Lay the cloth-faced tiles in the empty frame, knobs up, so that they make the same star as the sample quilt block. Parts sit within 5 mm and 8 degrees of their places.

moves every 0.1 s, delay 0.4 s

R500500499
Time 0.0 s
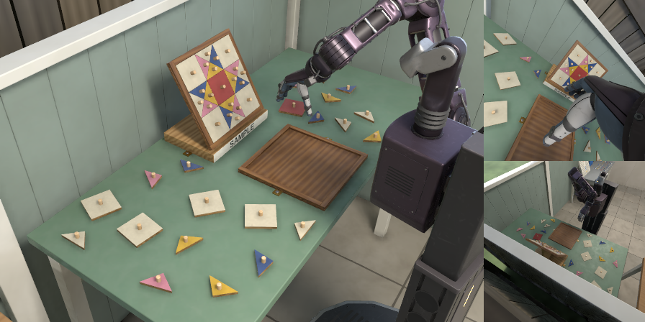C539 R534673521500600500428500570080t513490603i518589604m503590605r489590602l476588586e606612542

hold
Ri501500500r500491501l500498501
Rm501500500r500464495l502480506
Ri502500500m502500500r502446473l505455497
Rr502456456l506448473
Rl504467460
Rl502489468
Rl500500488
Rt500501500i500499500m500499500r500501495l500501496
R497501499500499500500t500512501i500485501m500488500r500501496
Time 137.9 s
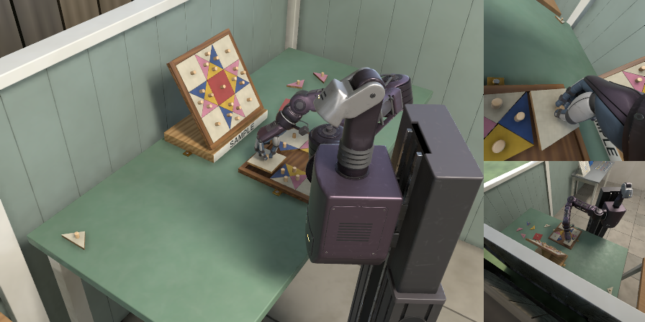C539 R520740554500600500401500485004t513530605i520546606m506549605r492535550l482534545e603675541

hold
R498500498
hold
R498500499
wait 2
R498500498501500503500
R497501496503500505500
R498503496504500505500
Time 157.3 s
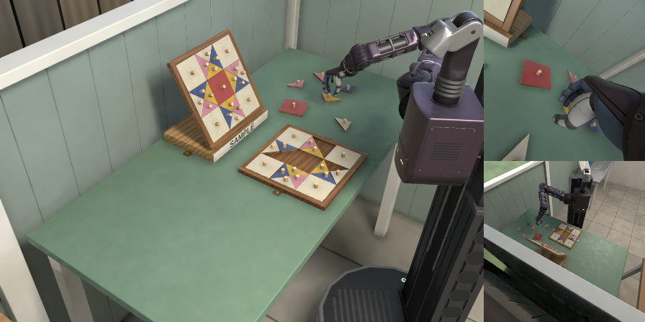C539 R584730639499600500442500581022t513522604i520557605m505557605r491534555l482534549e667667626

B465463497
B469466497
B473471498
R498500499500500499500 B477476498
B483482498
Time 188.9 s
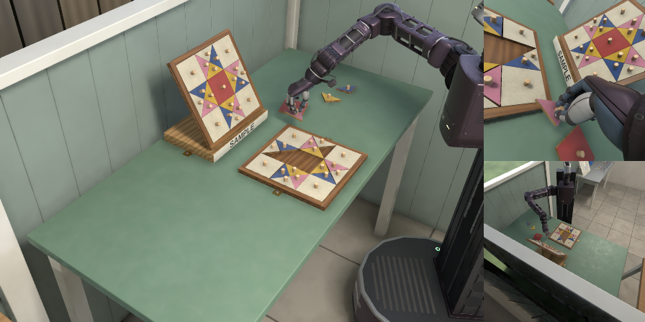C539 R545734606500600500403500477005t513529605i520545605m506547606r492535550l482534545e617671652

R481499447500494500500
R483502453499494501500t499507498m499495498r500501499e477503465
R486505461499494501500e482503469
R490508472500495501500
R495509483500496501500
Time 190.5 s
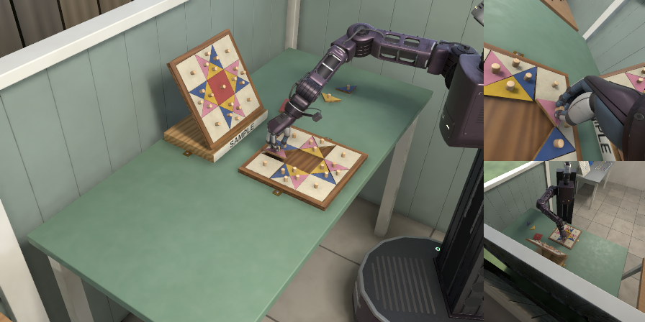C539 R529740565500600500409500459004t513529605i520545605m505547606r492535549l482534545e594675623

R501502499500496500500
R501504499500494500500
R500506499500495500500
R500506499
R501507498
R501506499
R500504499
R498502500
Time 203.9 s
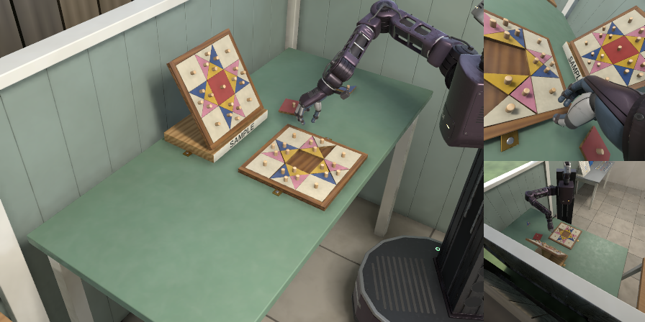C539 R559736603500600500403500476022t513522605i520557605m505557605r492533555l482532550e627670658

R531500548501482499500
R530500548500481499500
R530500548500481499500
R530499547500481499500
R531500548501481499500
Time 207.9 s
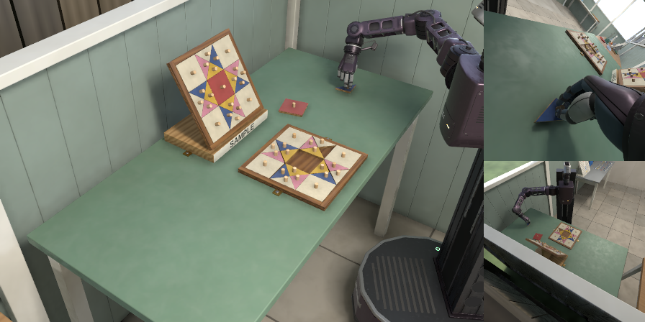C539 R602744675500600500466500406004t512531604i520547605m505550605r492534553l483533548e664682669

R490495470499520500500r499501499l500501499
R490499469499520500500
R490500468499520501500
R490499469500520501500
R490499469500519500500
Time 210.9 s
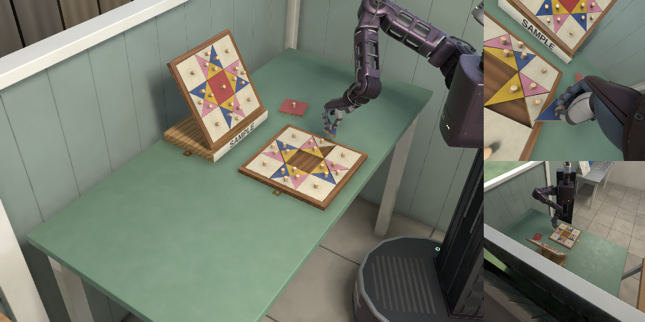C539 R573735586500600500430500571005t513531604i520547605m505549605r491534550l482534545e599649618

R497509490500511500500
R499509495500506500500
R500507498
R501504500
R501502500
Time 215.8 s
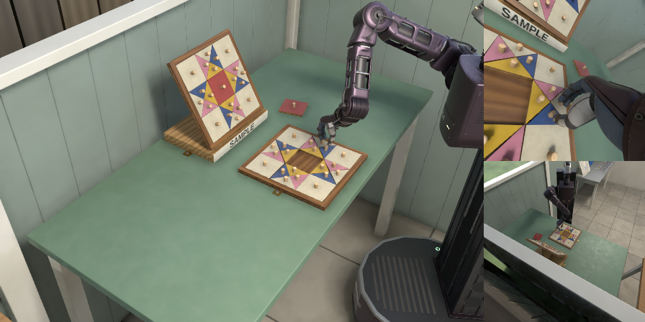C539 R568738577500600500451500587022t513522605i520557605m505557605r492534553l482534548e595647601

R485499550500483500500i500499500l500499501e526523569
R485499550500484501500e531529567
R485500550501484501500l501499502e535532560
R485500550501485501500l501500501e536532550
R485500550500486500500l501500501e537530542
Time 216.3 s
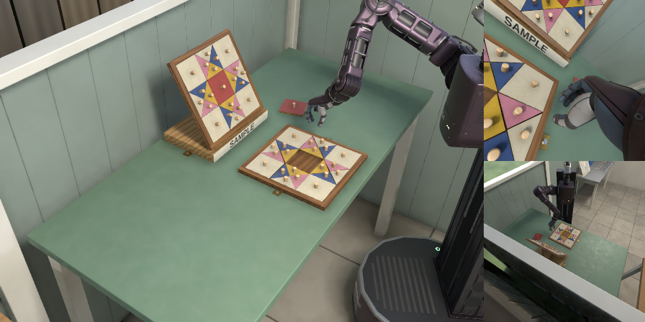C539 R560736602501600499426501567022t513522605i520557605m505557605r492533555l481534549e605649630

R485499549500487500500e532529532
R487502545500488501500e527527524
R489506540501489501500e521524517
R492509528501491501500e512521510
R495510516500494500500e506515505
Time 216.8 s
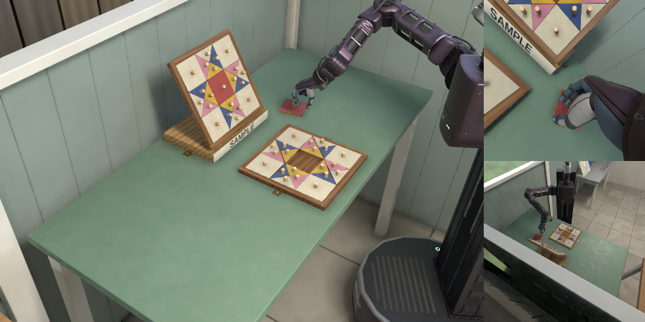C539 R551737628501600499411501546022t513522605i520556605m505557605r492533556l482533550e622665655

R498509507500497500500e502509502
R499507501
hold
hold
hold
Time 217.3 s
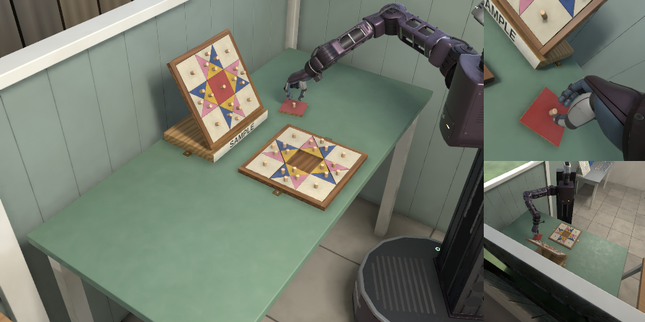C539 R547741642501600500406501533022t513522605i520556605m505557605r492533556l482533550e628674660

R501499499
R501500499t500506500i500495500m500495500
R501504499
R500509498i500495500m500495500
R500510498t500505500i500495500m500495500
R501509499t500505500i500495500m500495500
R501506500t500505500i500495500m500495500
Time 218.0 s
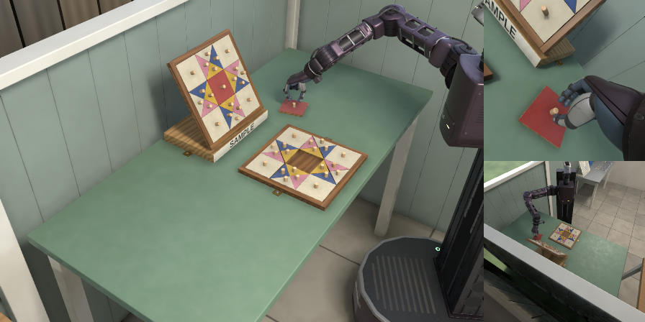C539 R547742641500600500406500533017t513524605i520554605m505554605r492533556l482533550e627674660

Rt500501500i500494500m500500499
R500502499t500505498i500498499m500498499l500500499
R500501499t501508497i499498498m500497498r500500498l500500498
R501496499t501507498
R501489498t501505498i499499499m500498499r500500497l500500498
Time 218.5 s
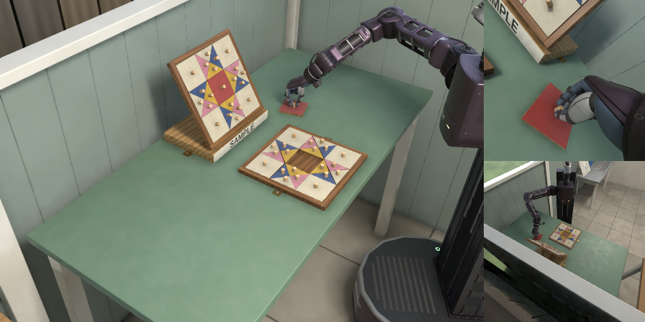C539 R547746641500600500406500533006t513529605i520548606m505548606r492533556l482533550e627676659

R501480493l500500498
R501474486500501500500t500504499r500500498
R501475472500502500500r500501498
R501479459500503500500e485488490
R502487449500504500500e478489485
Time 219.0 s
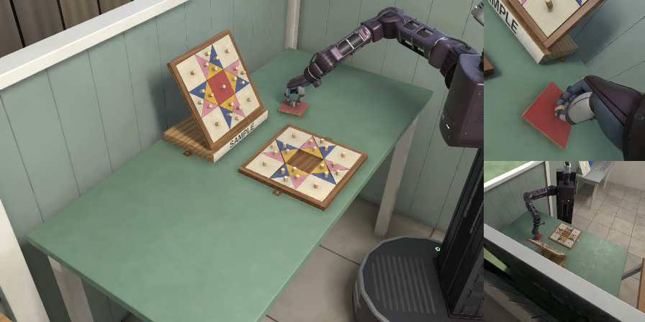C539 R547744641500600500406500533005t513530604i520548605m505549605r492533553l482533548e627675659

R502494445500504500500t500506498i500497499r500501499l500500499e473494481
R502499443500504500500m500497499e469497476
R502500443500504500500l500501499e468497473
R503500441500504500500i499497499r500500499e466491466
R503499441500503500500e465482457
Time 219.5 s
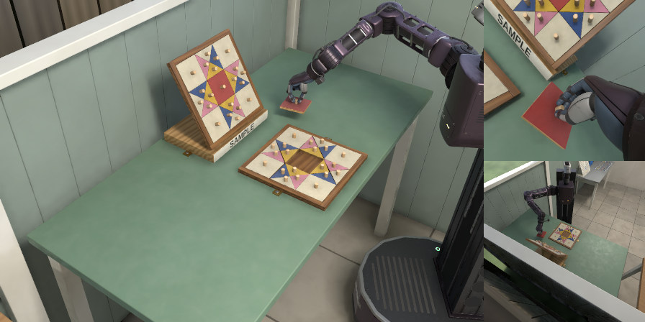C539 R548734623500600500407500538005t513530605i520548605m505549605r492534551l482533547e619670654

R503499442500503500500e467479451
R502499443500504500500e471478447
R502499442500504500500e474478440
R502499444500504500500e480481440
R503501450500504500500e486487446
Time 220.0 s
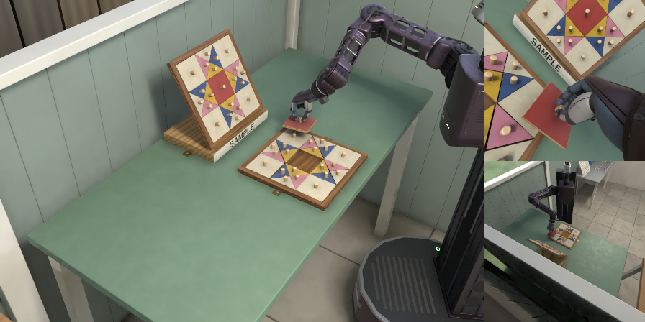C539 R549735593500600500410500544005t513530604i520548605m506549605r492535550l482534545e602664634

R503504458500503500500e489499456
R502508471500503500500e492506470
R501510482
R501509492
R501507497
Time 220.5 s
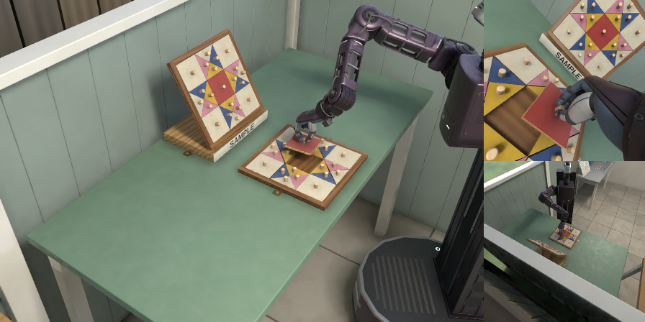C539 R550735565500600500414500551005t513530604i520548605m506549605r492535550l482534545e592656606

R501504499
R501502500
hold
R501500500500501500500
hold
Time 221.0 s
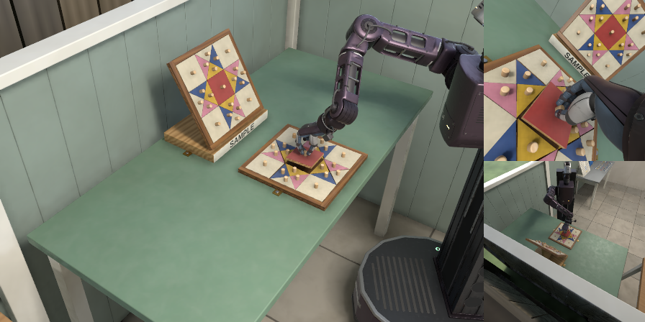C539 R551740559500600500415500552005t513530604i520548605m506549605r492535550l482534545e590660600

hold
R501500499502501498500
R502500499504502495500
R501502499504501494500
R500503498503501495500
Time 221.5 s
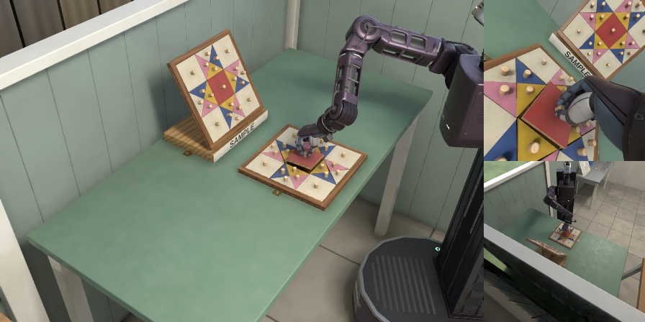C539 R551740559500600500415500553005t513530604i520548605m506549605r492535550l482534545e590660600

R500504499502500497500
R501504499
R499503499
R497501499500500501500
R497501499499500502500
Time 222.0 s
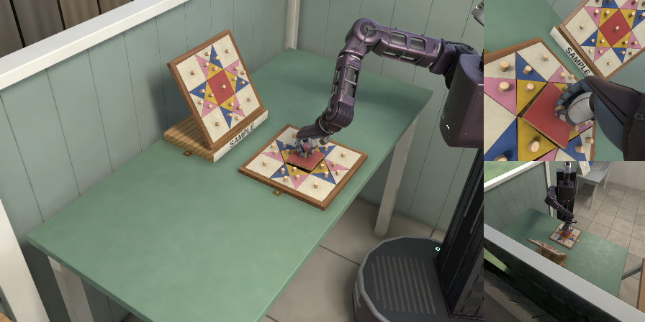C539 R551741559508600505417504555005t513530604i520548605m506549605r492535550l482534545e590662597

R500502500498500503500
R502503501497500505500
R503504501497500506500
R503504500497500504500
R504503499498500502500
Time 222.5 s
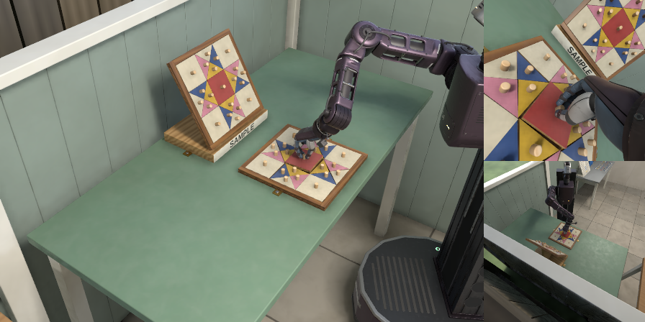C539 R550743559507600505416503555005t513530604i520548605m506549605r492535550l482534545e589663597

R503502499
hold
hold
Rt501504499i499498499
Rt500501500i500499500m500499500
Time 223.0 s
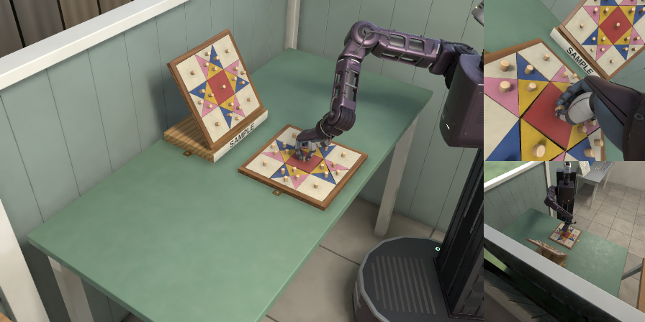C539 R551745559500600500416500554005t513530604i520548605m506549605r492535550l482534545e589664600

Rt500499500i500501500m500501500
R501499499t500497500i500503500m500504500
R501498499t500495500i500505500m500506500
R501496499t500493500i500509500m500508500r500500502l500499502
R501490500i500507500m500505500r500498503e502491499
R501484501i500504500l500499503
R505480505500497501500r500499503l501499502
R510479512500494500500l501499502
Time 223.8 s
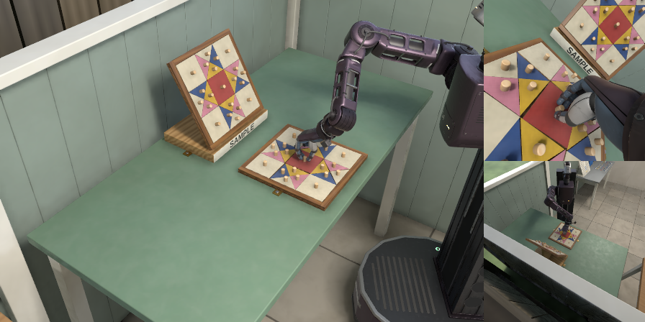C539 R551744559500600500416500555016t513525605i520553605m506554605r492535550l482534546e589664600

R517482523500491500500l500500501
R523485532500489500500r500501501l500500501
R526482537500488500500e523479545
R526476537500488500500r500501501e529476546
R526473537501488499500r500500501
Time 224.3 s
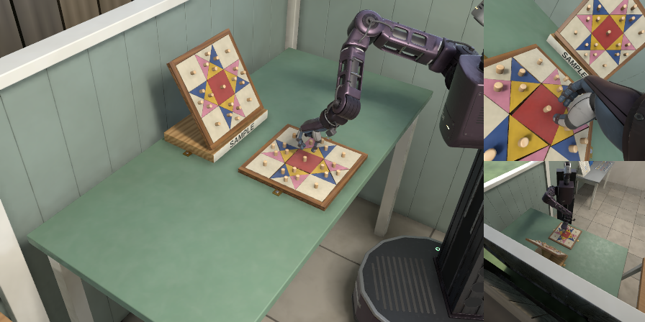C539 R554735564500600500412500548022t513522604i520557605m506557605r492533554l482532549e593655608

R526474537501489499500
R526476536500488499500e545495553
R526477535500488500500e549507555
R523482531500488500500e548517550
R518487525501489499500e542520541
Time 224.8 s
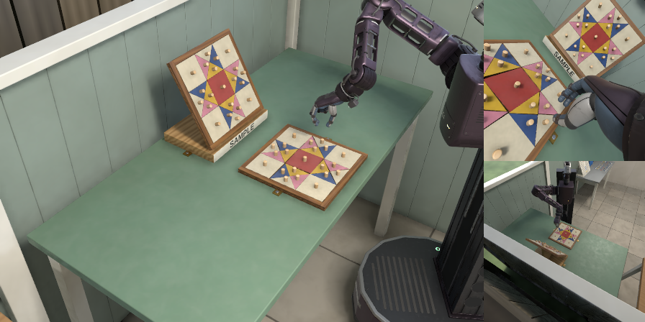C539 R567724584500600500404500528022t513522604i520557605m506557605r492534555l482533550e609645633

R512492517501491499500e531517527
R507495509501494500500e519512515
R503498503500497500500
hold
hold
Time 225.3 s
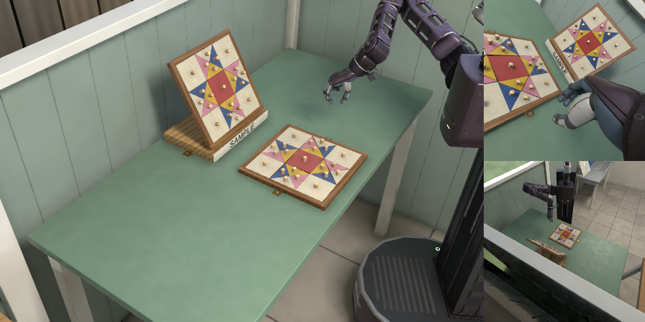C539 R578715599500600500400500508022t513522604i520557605m506557605r492534556l482533550e630652656

hold
hold
hold
hold
hold
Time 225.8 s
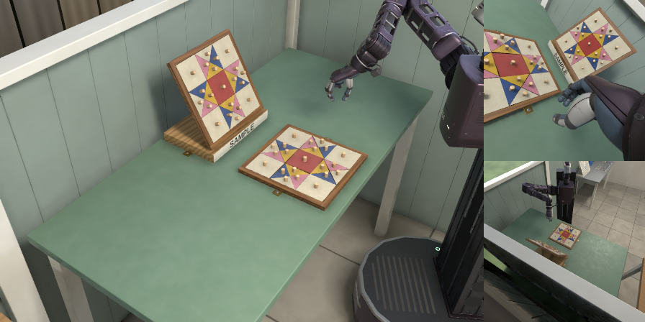C539 R578715600500600500400500505022t513522604i520557605m506557605r492534556l482533550e633654657

hold
hold
hold
hold
hold
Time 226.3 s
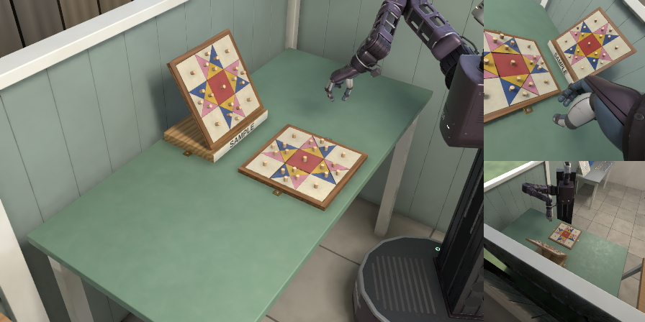C539 R578715600500600500400500506022t513522604i520557605m506557605r492534556l482533550e633654657

hold
hold
hold
hold
hold
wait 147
done
